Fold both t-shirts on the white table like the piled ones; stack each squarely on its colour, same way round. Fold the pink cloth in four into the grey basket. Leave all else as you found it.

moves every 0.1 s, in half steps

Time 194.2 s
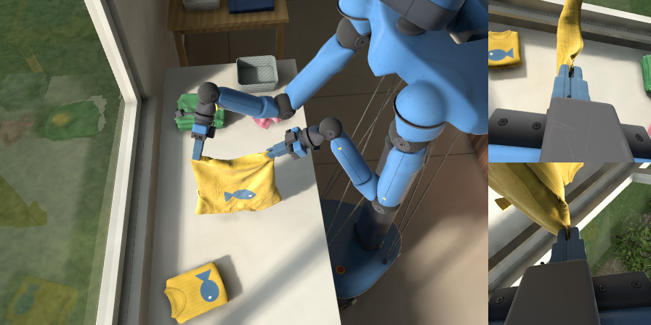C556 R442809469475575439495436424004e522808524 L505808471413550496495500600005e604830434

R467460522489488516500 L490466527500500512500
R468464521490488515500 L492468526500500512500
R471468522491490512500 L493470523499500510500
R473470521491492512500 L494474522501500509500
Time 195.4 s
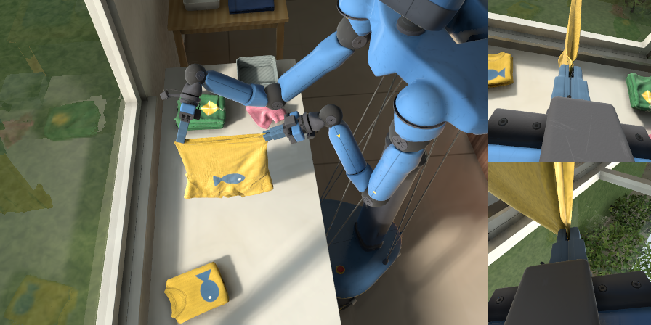C556 R430797477472561426517427433004e514802531 L502797480407537496495500600005e597830441

hold
hold
hold
hold
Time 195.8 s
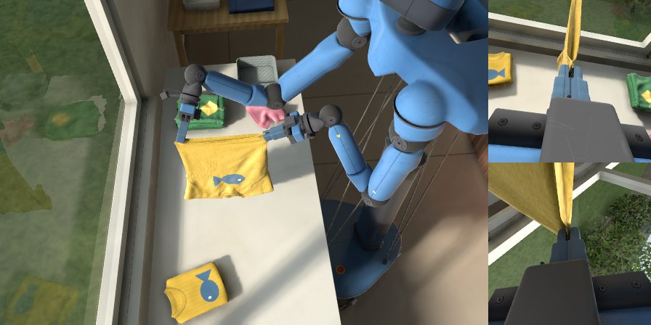C556 R430797477472561426517427433004e514802531 L502797480407537496495500600005e597830441

hold
hold
hold
hold
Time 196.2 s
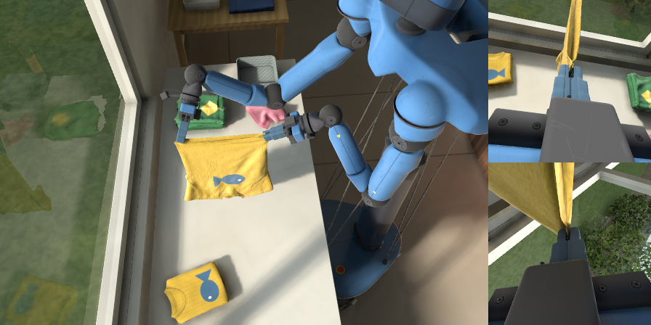C556 R430797477472561426517427433004e514802531 L502797480407537496495500600005e597830441

hold
hold
hold
hold
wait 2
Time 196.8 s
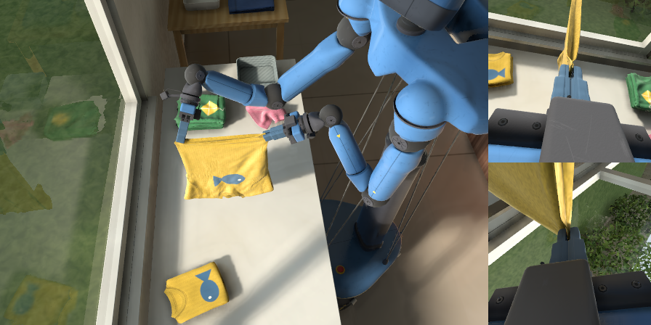C556 R430797477472561426517427433004e514802531 L502797480407537496495500600005e597830441

hold
hold
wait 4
B499497500
B497492500
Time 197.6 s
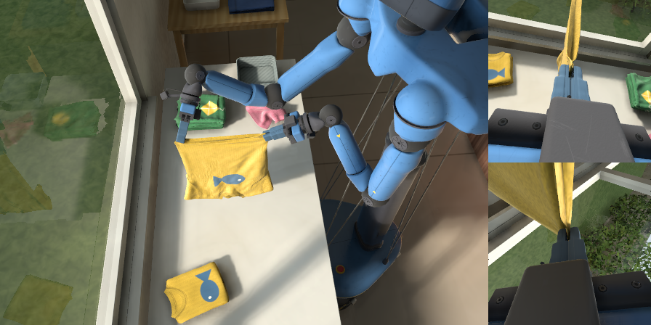C556 R430797477472562426517428433004e514802531 L502797480407537496495500600005e597830442

B494486500
B491480500
B489474500
B487468501
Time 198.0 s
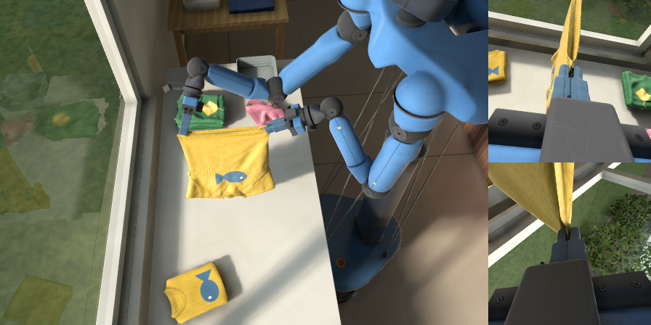C556 R431797485472562426517428433004e515802540 L504797488407537496496500600005e599830450

B485464501
B484460501
B483458500
B482456501
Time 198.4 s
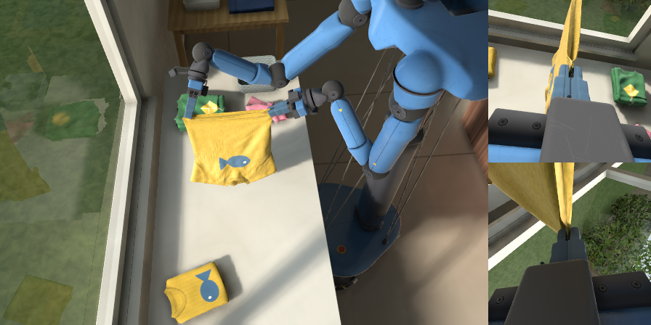C556 R435797506472561426517427433004e518802558 L507797510407537496495500600005e602830469

B481455501
B481454501
B482455500
B482456500
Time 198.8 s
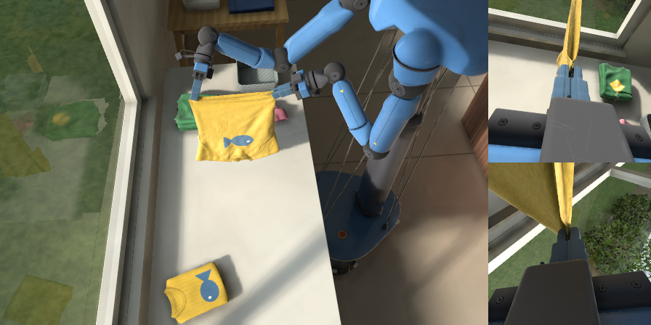C556 R439797525473561426517427433004e522802580 L511797529407537495495500600005e606830490

B483459501
B484462501
B486466500
B488471500
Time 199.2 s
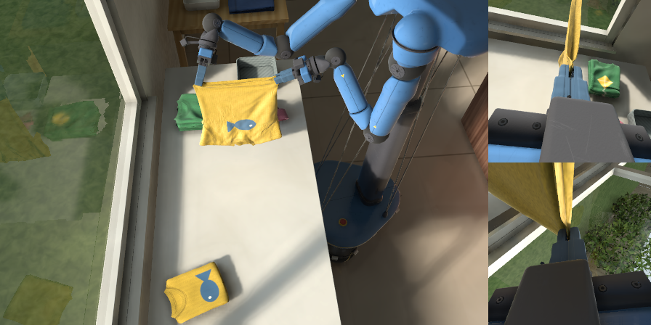C556 R442797543473561426517427434004e525802598 L514797547407537495495500600005e609830508

B490476501
B493482501
B495488500
B498495500
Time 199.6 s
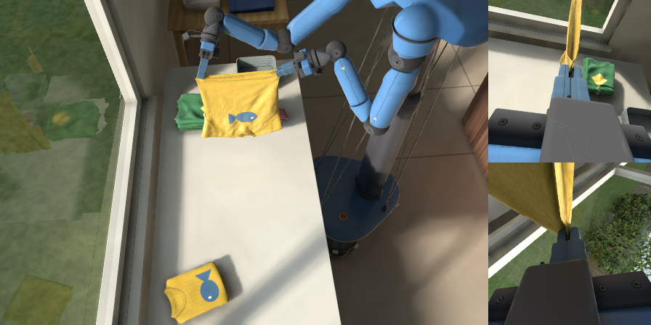C556 R443797553473561426517427434004e526802606 L516797556407537495495500600005e611830517

hold
hold
hold
hold
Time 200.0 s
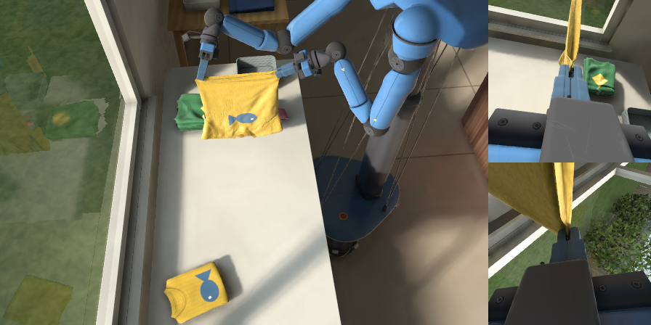C556 R443797551473562426517428433004e526802607 L515797555407537495495500600005e611830517

hold
hold
hold
hold
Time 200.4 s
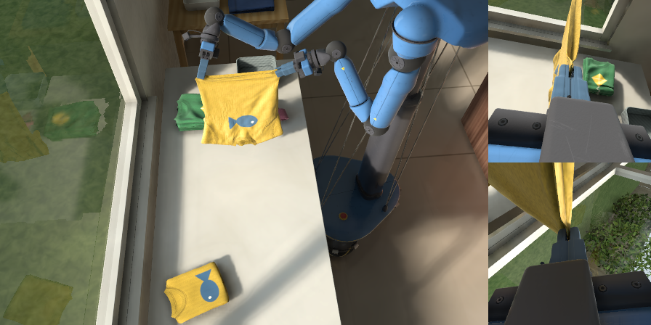C556 R443797552473561426517427434004e526802607 L516797556407537495495500600005e611830517

L501500497
R501500497
hold
hold
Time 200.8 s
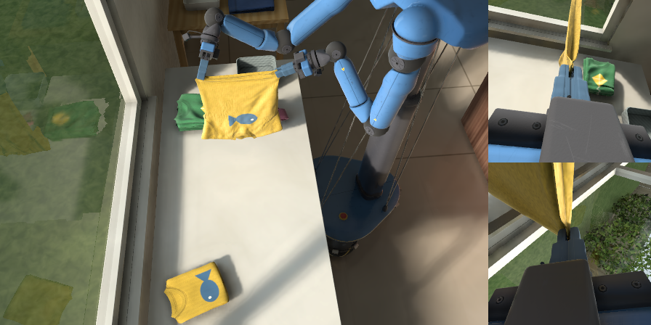C556 R443797551473561426517427433004e526802607 L515797555407537495495500600005e611830517

hold
hold
hold
hold
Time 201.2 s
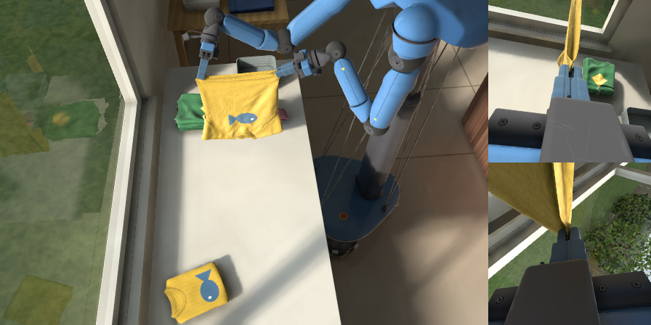C556 R443797552473561426517427433004e526802607 L515797556407537495495500600005e611830517

hold
hold
hold
hold
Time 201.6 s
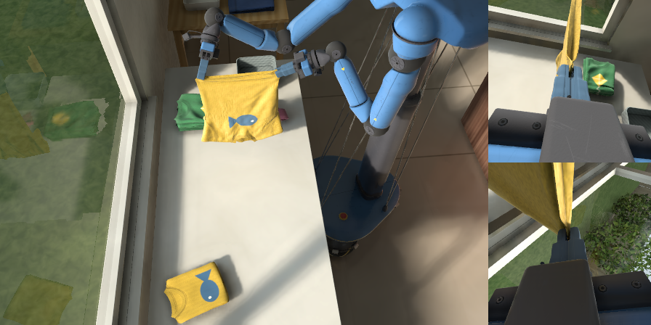C556 R443797551473561426517427433004e526802607 L515797555407537495495500600005e611830517

hold
hold
hold
hold
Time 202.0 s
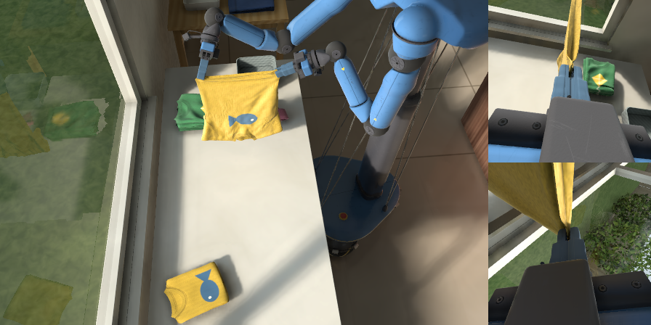C556 R443797551473561426517427433004e526802607 L515797555407537495495500600005e611830517

hold
hold
hold
hold
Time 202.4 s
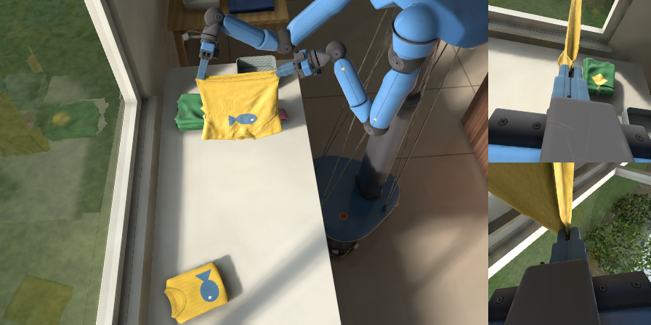C556 R443797551473561426517427433004e526802607 L515797556407537495495500600005e611830517

hold
hold
hold
hold
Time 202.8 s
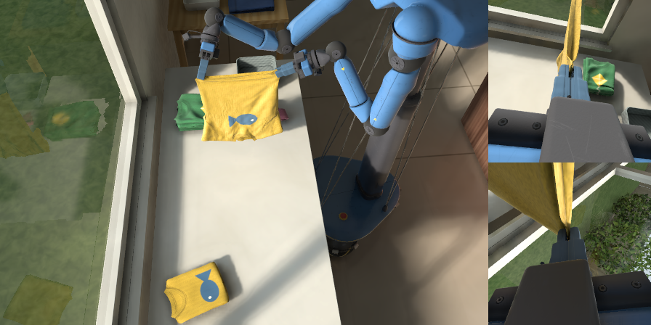C556 R443797551473561426517427433004e526802607 L515797555407537495495500600005e611830517

hold
hold
hold
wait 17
R502514499 L502514499
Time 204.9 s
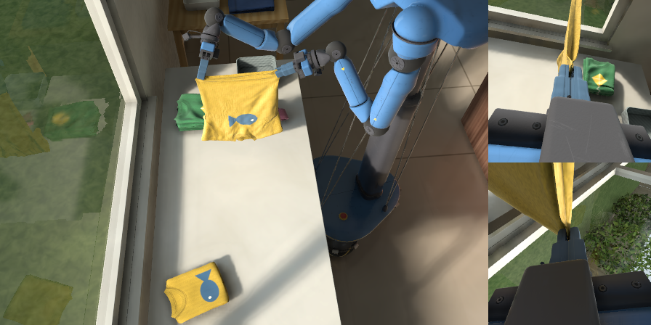C556 R443797551473561426518427433004e526802607 L515797556407537495495500600005e611830517

R503528498501502502500 L501530497502500499500
R504538495 L501538495
R503542494501502502500 L504540491502500499500
R504546491502502503500 L505544488501500497500
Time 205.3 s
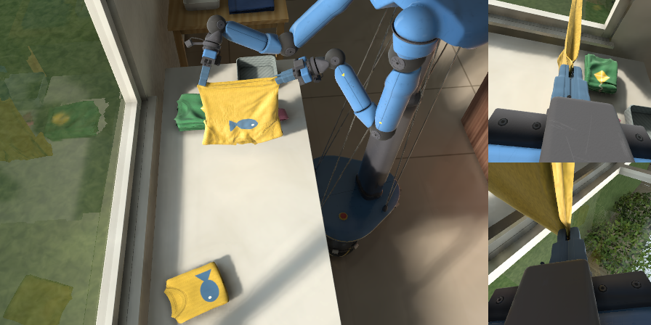C556 R444806550471562427517428433004e530806607 L515806554408538495495499600005e616830512

R505546488502502503500 L504546486502500496500
R503546485502502503500 L502546483
R502546480505504504500 L503548477504498495500
R502546471505504504500 L503546470506498494500
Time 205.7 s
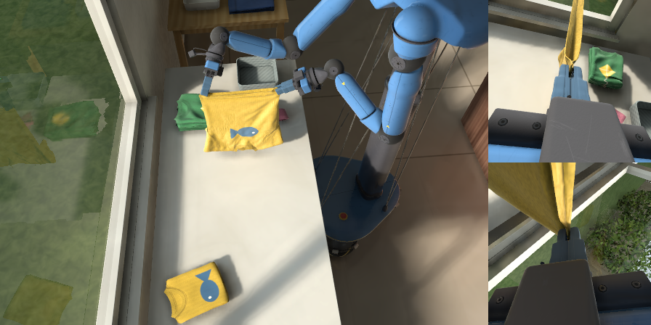C556 R445817547468563429518431430004e535810605 L516816550409541496494496600005e622830507

R502546460505504504500 L503544461507498496500
R502544452506504506500 L505546453507498496500
R502544448506504506500 L505546449506496494500
R502544445506504506500 L503546447506496494500
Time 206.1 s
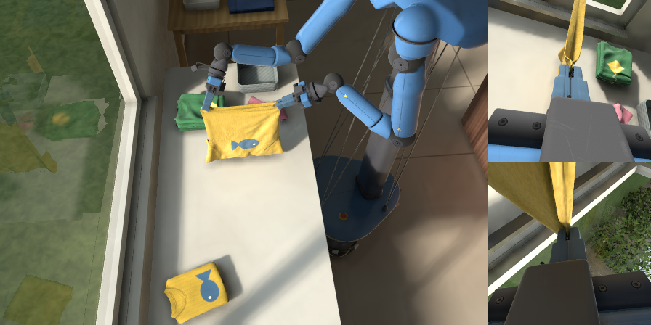C556 R445827536464565433518434427004e538811601 L516827539410544496491492599005e631828502

R502544445506504506500 L503546447506498494500
R503546450506504506500 L505546449509496495500
R502546452506502506500 L503546450509494495500
R500546453505502504500 L504546451510494494500
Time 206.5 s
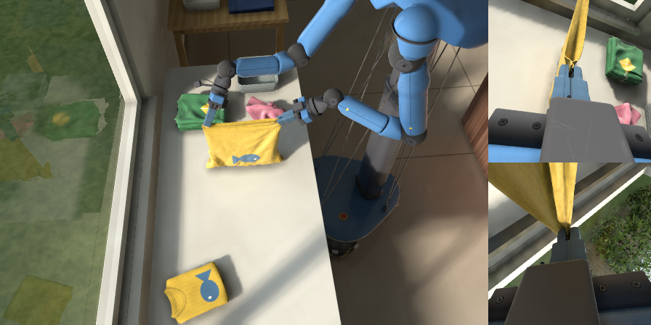C556 R446837524460566436520438424004e541812595 L517837528412548496488486598005e641826503

R500544453505504504500 L503546454510492494500
R501544455506504503500 L503546454511492496500
R502542457506502503500 L503544454511494496500
R502540457506502503500 L504542456510494494500
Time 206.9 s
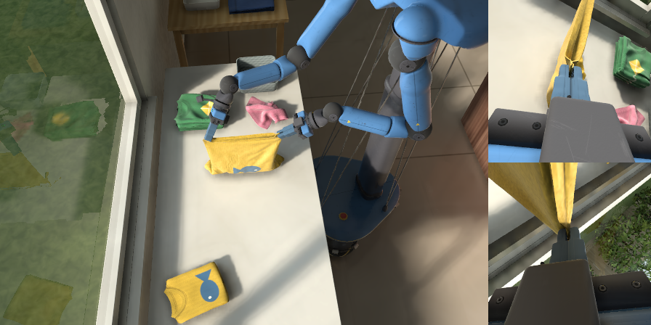C556 R446847514458568440519442421004e540810590 L517847518414551496482478596005e646825507

R501538458505504504500 L503540459510494494500
R501536462505504504500 L502536460510494494500
R502534464504502502500 L501534462510494497500
R501532467504502502500 L501532467508494498500
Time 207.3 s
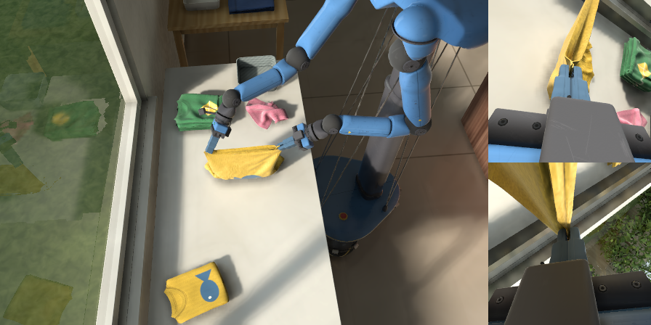C556 R446855506455569443519445419004e539806584 L518855509416554496477471593005e647825513

R501528469504502502500 L502530468507494496500
R503526473504502502500 L504526472507496496500
R500520477504502502500 L503520477507496496500
R499512487 L502512487
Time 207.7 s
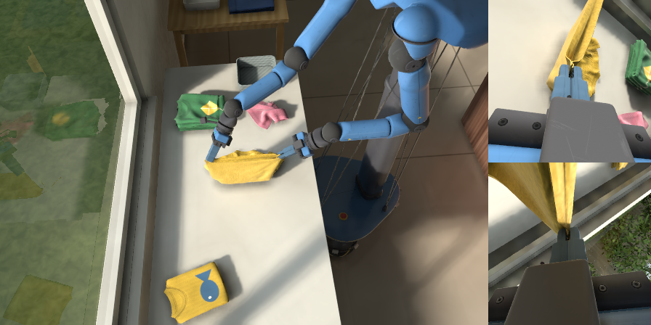C556 R447860500454570446518448417004e537801578 L518860504418556496473467590005e646825517

hold
hold
hold
hold
